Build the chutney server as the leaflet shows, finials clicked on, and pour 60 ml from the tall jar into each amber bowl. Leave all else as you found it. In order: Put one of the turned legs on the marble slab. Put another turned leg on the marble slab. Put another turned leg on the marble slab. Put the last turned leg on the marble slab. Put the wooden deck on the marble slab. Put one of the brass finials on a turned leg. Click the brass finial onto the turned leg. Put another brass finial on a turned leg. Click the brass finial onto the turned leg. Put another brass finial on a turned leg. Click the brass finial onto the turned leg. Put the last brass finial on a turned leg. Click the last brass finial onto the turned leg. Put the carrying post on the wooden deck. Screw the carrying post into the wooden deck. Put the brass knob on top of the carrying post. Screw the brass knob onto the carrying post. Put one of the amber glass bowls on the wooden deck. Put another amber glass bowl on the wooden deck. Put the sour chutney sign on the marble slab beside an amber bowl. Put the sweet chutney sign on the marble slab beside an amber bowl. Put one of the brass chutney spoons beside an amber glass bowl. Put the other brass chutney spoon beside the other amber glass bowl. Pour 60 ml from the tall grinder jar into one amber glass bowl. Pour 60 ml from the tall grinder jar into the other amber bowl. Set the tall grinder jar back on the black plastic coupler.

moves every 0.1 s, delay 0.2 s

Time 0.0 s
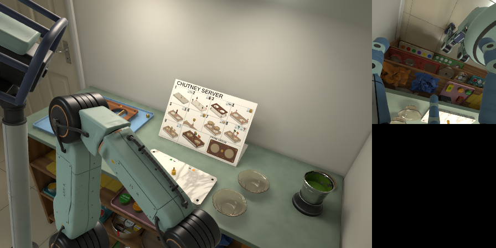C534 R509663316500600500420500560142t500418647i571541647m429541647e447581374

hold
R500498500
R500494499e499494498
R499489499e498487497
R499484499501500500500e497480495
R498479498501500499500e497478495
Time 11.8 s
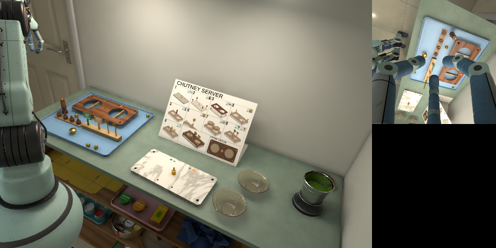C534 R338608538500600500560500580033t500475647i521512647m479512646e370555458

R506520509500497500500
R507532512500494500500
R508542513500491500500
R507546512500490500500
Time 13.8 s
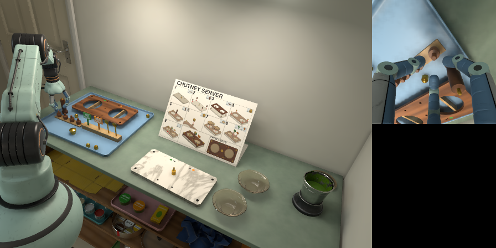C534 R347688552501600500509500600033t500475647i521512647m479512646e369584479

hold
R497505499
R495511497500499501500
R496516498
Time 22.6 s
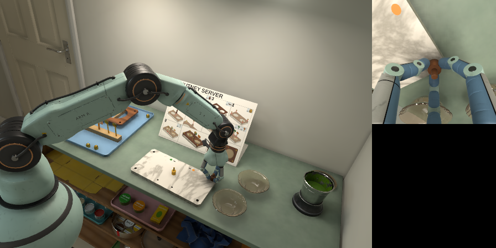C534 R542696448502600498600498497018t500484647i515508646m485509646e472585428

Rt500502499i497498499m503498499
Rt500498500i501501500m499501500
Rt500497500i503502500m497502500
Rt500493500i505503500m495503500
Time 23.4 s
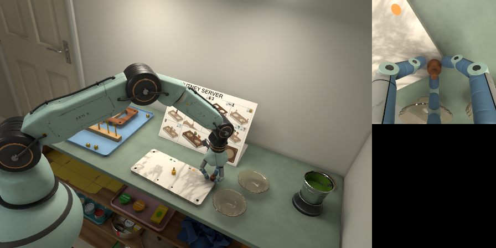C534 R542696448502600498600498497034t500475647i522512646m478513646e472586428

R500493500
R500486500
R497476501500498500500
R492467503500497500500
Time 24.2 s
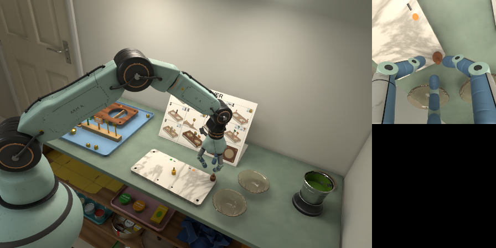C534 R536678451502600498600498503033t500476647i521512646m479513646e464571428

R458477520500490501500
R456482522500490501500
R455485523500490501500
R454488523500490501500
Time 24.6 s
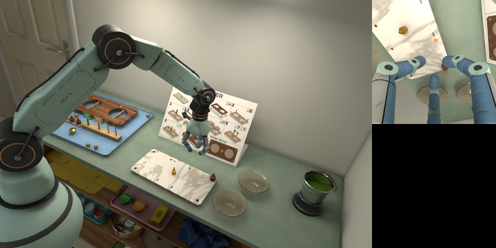C534 R518667461502600499598498518033t500476647i521512646m479513646e451557431

R454491523500490501500
R453492523500490501500
R452494523500490501500
R452496524500490500500
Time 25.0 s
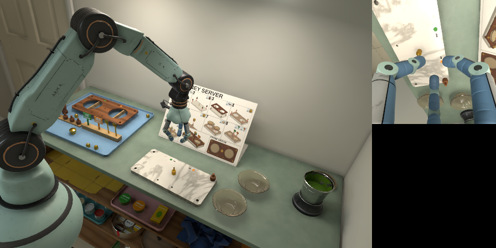C534 R498662471502600499595499532032t500476647i521512646m479513646e438549433

R453498524500490501500
R453498523500490501500
R453499523501490501500
R452501524501490501500
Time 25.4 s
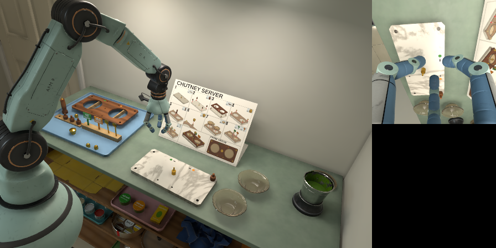C534 R475661483502600499588499548032t500476647i521512646m479513646e428544435

R453502524500490501500
R453502523500490501500
R452503523500490501500
R453503523500490501500
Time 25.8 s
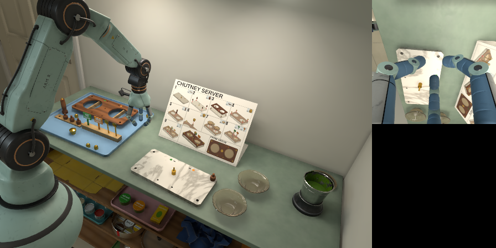C534 R457662493502600499580499559032t500476647i521512646m479513646e419543439

R453504523501490501500
R453505523501490501500
R453506523500490501500
R453507524500490501500
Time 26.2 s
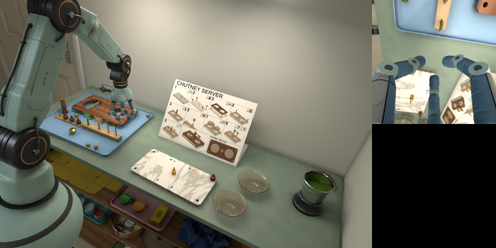C534 R434664505501600500569499572032t500476647i521512646m479513646e412543443

R453507524501490501500
R453507523501490500500
R454508522500490500500
R454509523500490501500
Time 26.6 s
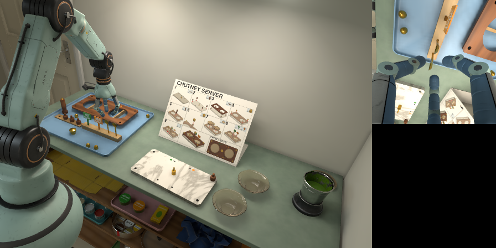C534 R416667514502600500559499581032t500476647i521512646m479513646e404546450

R453510523500490501500
R453510523500490501500
R454511523501490501500
R453512523501489501500
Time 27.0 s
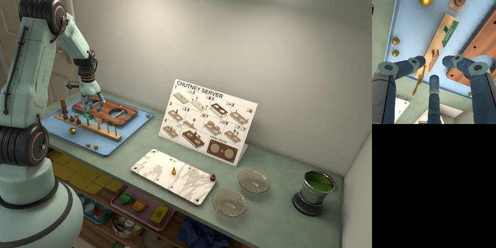C534 R393671526501600500544500590032t500476647i521512646m479513646e396552459

R454513522500490501500
R454514522500490501500
R455515523501491501500
R457516522501492500500
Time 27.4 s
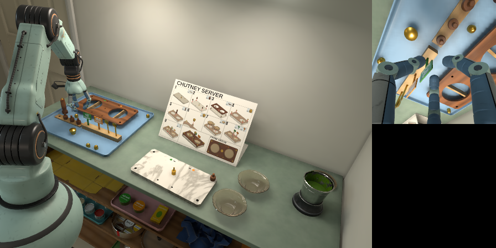C534 R374677536500600499530500595032t500476647i521512646m479513646e386561467

R459519520501494500500
R465519517500496501500
R477517511500497501500
R487513506
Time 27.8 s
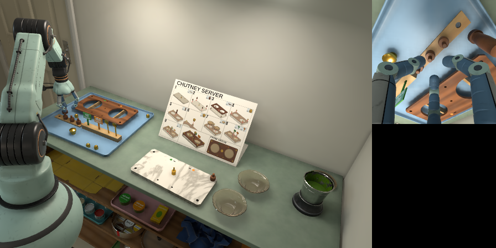C534 R357685545500600499522501598032t500476647i521512646m479513646e376573474

R496507503
hold
hold
R500505500
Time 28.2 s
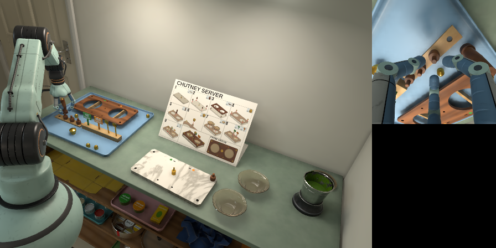C534 R355688546500600500521500598032t500476647i521512646m479513646e374577476

R500512500
R500517500
R500518500
R500516500501499500500
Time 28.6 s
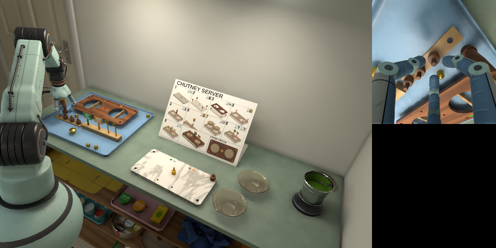C534 R355692546500600500521500598032t500476647i521512646m479513646e374580478

R500513500
R500508500
hold
hold
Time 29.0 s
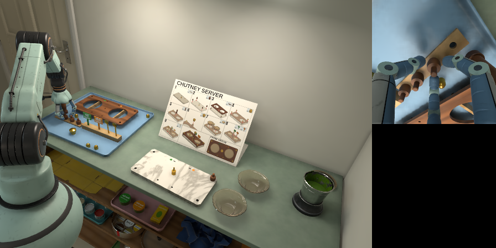C534 R355698546500600500520500598032t500476647i521512646m479513646e374583479

hold
Rt500506499i496498500m503497500
Rt500506499
Rt500505500m504497500
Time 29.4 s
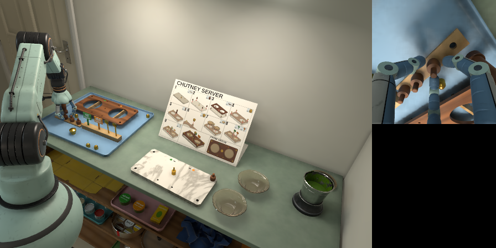C534 R355698546500600501520499598031t500477647i520512646m479512646e374583479

Rt500504500i496498500m504498500
Rt500504500i496498500m504498500
Rt500499500i496498500m504498500
Rt500502499i497498499m503499499
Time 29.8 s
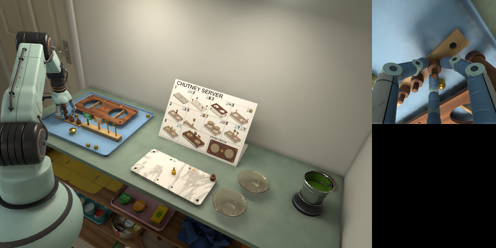C534 R355698546500600501520499598021t500483647i516510647m484509647e374583479

Rt500508497i490494495m510495495
Rt500515493i484491490m516491490
Rt500515493i482490489m518490489
R500497500i482490489
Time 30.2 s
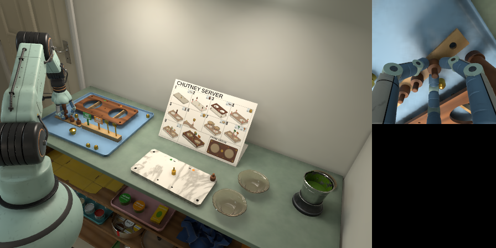C534 R355698546500600501520499598018t500484646i515509646m485508646e374583479

R500490499500501500500
R502482495
R506477488500502500500m517490490
R515475480500504500500
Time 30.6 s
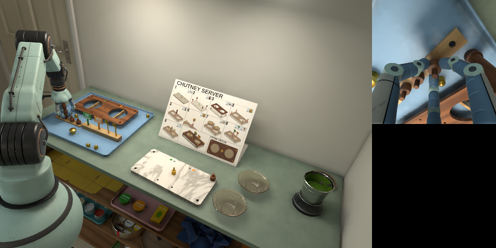C534 R356693545500600501521499598018t500484646i515509646m485508646e374579477

R526477471500506500500
R534481467499508500500
R538485465499511500500
R540489466499513500500
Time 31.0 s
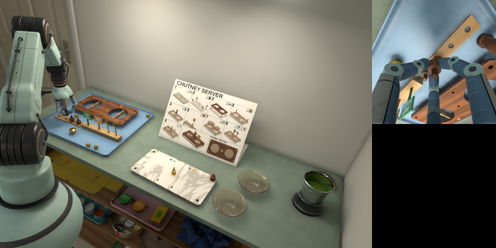C534 R367683532500600501532499595018t500484646i515509646m485508646e380564469

R541492467499513500500
R542494467499512499500
R541495467499512499500
R542496467500512500500
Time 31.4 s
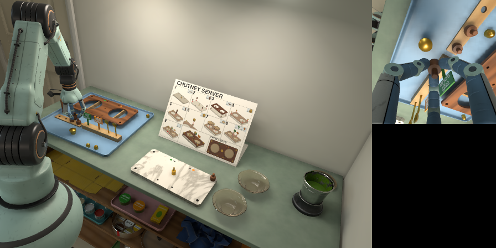C534 R385680517500600501549499587018t500484646i515509646m485508646e390553460

R543497468500513500500
R542498469499512499500
R542498469499512499500
R542499468499512500500
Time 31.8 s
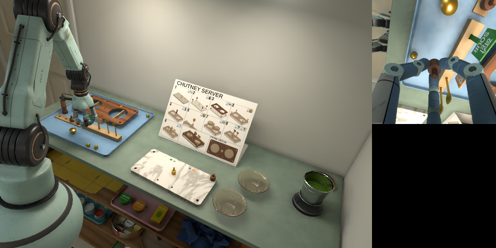C534 R401679504500600501563499578018t500484646i515509646m485508646e399546452

R543500468500513500500
R544500469500513499500
R543500470499512499500
R543501469499512499500
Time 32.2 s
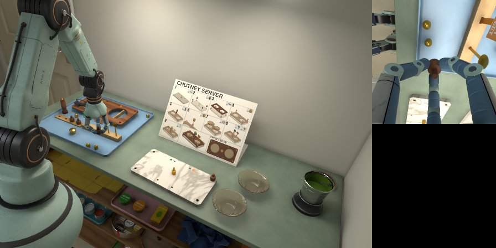C534 R421678488500600501578500563018t500484646i515509646m485508646e407542444

R543501469499512499500
R544502469499513500500
R544502470500513500500
R545502470500512499500
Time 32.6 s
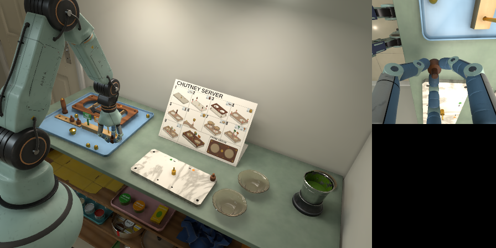C534 R437679476500600500587500549018t500484646i515509646m485508646e415541438

R544502470499512499500
R544503470499513499500
R544504470500513499500
R544504471500512499500
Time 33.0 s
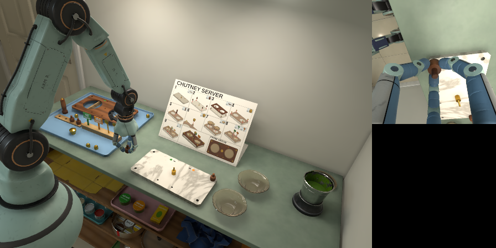C534 R456680462500600500595500532018t500484646i515509646m485508646e425542433

R545504471499512500500
R545504471499512500500
R545504471499512499500
R545505471499512499500
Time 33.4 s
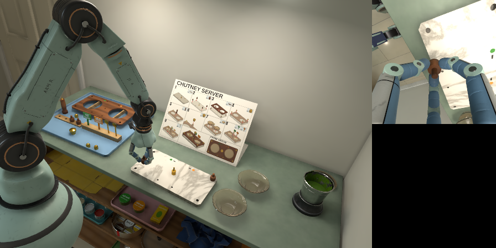C534 R477682447499600500599501512018t500484646i515509646m485508646e435545428

R545505472500513499500
R546506472500513499500
R546506472499512499500
R545506473499512500500
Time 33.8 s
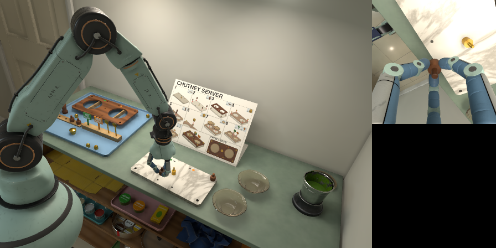C534 R494684436500600501600500495018t500484646i515509646m485508646e447550422

R545506474500511499500t500512494i485491492m514491492
R544507476500509499500t500510495i487493493m512492493
R543508479500507499500t500512494i485491491m514491492
R536508485500505499500t500513493i483490490m516490490
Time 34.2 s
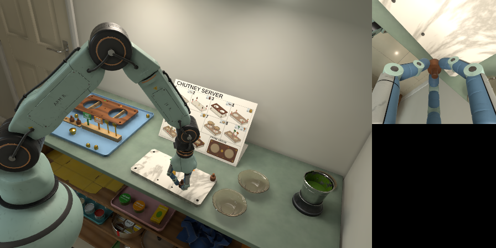C534 R514686424500600500598500479018t500484646i515509646m485508646e458558416

R525507493499503499500t500512494i485491492m514492492
R515505498t500510495i487493493m512493493
R506502501500500500500t500509496i488493494m511493494
hold
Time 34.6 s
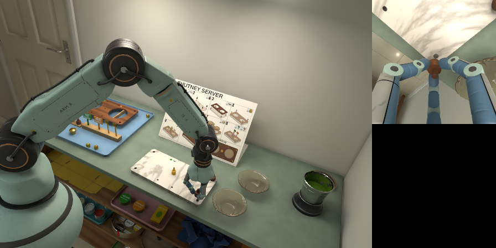C534 R526689419500600500597500474018t500484646i515509646m485508646e465565414

hold
hold
R499502500500500499500
R499504500
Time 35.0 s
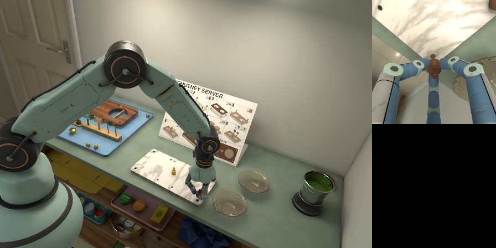C534 R526689419500600500597500474018t500484646i515509646m485508646e465565414

R499505500500500499500
R499505500
R499506500500500499500
R499506500
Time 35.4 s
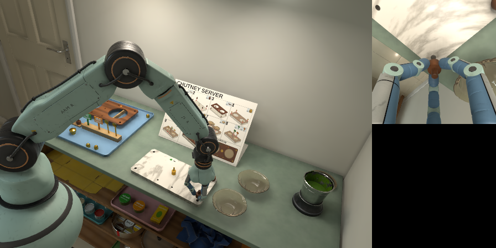C534 R525691419501600500596499474018t500484646i515509646m485508646e465565414

R499506500
R500505500499500499500
R500505500
R500506500
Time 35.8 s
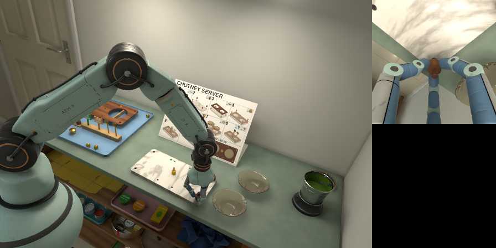C534 R525694419503600499596497474018t500484646i515509646m485508646e466567414

R500506500
R500506500t500510495i487492492m513493493
R500505500i487492493
Rt500511495i487492492
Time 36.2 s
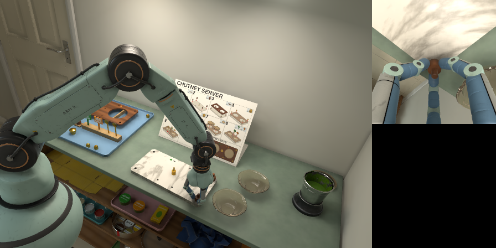C534 R525696419503600499596497474018t500484646i515509646m485508646e467568415

Rt500512494i485491491m515492492
Rt500514493i483490490m517490490
hold
R500500500
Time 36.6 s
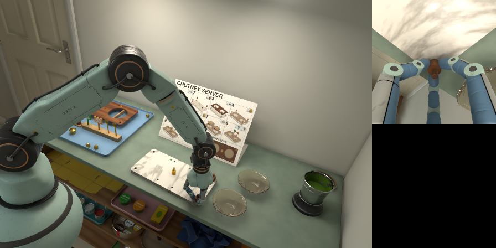C534 R525696419503600499596497474018t500484646i515509646m485508646e467568415

hold
hold
hold
Rt500511495i487492493m513493493
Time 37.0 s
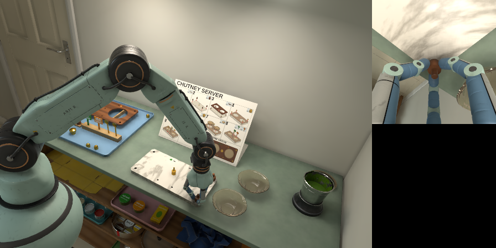C534 R525696419503600499596497474018t500484646i515509646m485508646e467568415

Rt500504499i495497498m505497498
Rt500499500i501501500m499500500
Rt500497500i503502500m497502500
Rt500495500i504502500m496502500
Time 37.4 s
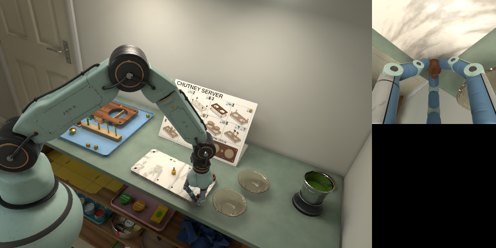C534 R525696419503600499596497474020t500482646i516509646m484509646e467568415

hold
Rt500497500
Rt500498500i502501500m498501500
R500499500t500498500m499502500
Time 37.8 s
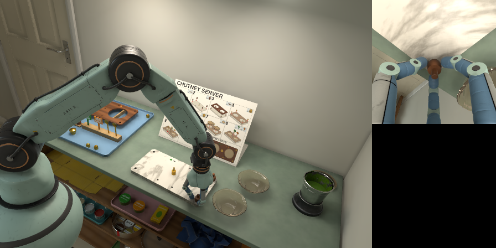C534 R525696419503600499596497474028t500478646i519511646m480510646e467568415

R500494500
R500487500m499501500
R498476501500498500500t500499500
R494467504500496500500
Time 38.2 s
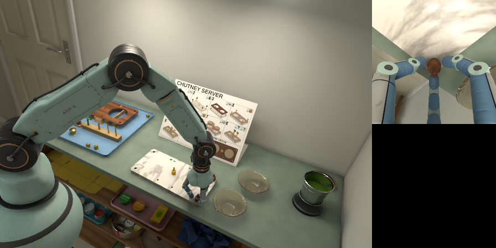C534 R525694419503600499596497474031t500476646i520512646m480512646e466566414

R486461510500494500500
R478459516500492501500
R471462521500490501500
R466467525500488501500
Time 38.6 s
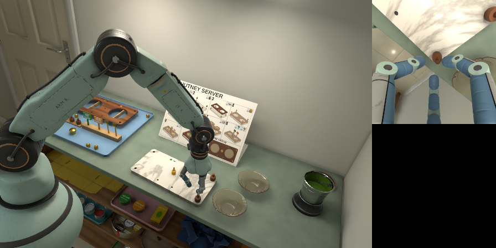C534 R520678424503600499598497482032t500476646i521512646m479512646e455555415

R462474527500487501500
R459478529500486501500
R459482530500486501500
R458485531500486501500
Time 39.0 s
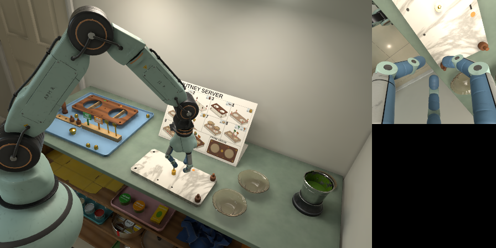C534 R502665437503600500600497504032t500476646i521512646m479512646e440544418

R457489531500486501500
R456491531500486501500
R456493531501486501500
R457494531501487501500
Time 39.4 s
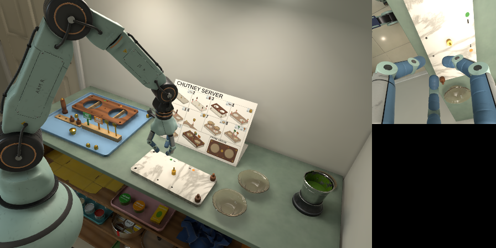C534 R483660451503600500597497525032t500476646i521512646m479512646e427538421

R457496532500487501500
R457497532500486501500
R457499532500486501500
R456500532500486501500
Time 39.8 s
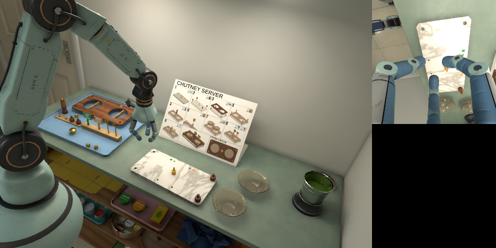C534 R467658464503600500591498542032t500476646i521512646m479512646e418535423

R456501532501487501500
R457502532501487501500
R457503532500486501500
R456504532500486501500
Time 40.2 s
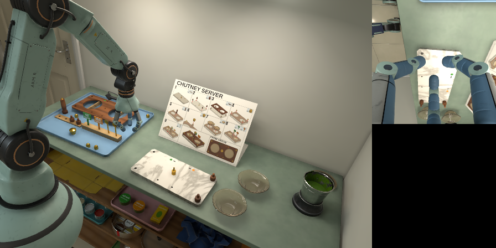C534 R446659480502600501579498562032t500476646i521512646m479512646e412535427

R456504532500487501500
R456505533501486501500
R457507532501486501500
R457508532500486501500
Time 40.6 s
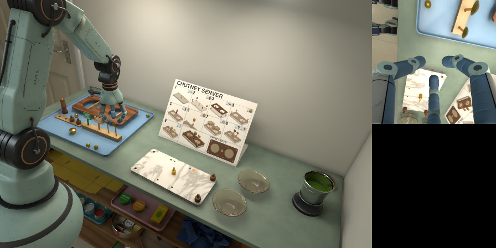C534 R427660494502600501564498577032t500476646i521512646m479512646e407537434

R456508532500486501500
R457509531500487501500
R457510531501487501500
R457511531501486501500
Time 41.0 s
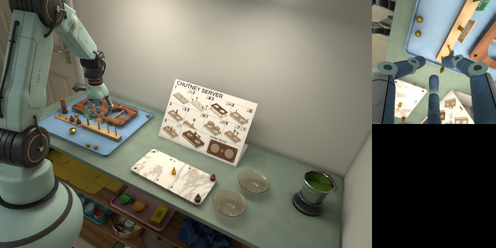C534 R411664506501600500549499587032t500476646i521512646m479512646e401541444

R457512531500486501500
R457513531500486501500
R457515531500486501500
R459516530501487501500
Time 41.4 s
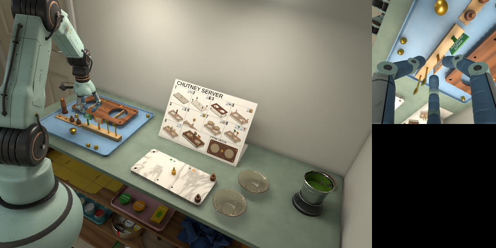C534 R390669522500600500527500596032t500476646i521512646m479512646e394549455

R459519530501487500500
R460522530501488500500
R463525527500491501500
R469527522500494501500
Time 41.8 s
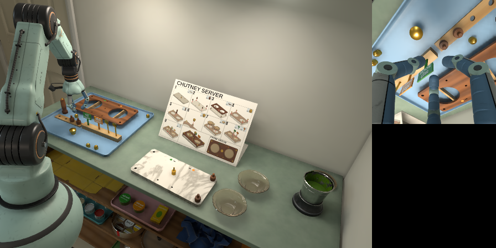C534 R373678535501600500509500600032t500476646i521512646m479512646e385560466

R481524514501496500500
R491518507501497500500
R497510502
R499503501
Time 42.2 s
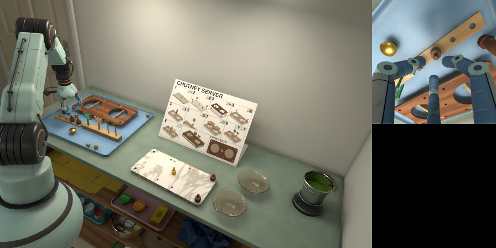C534 R365687541501600500503500600032t500476646i521512646m479512646e380571474

hold
hold
R501506500
R501513500500500501500
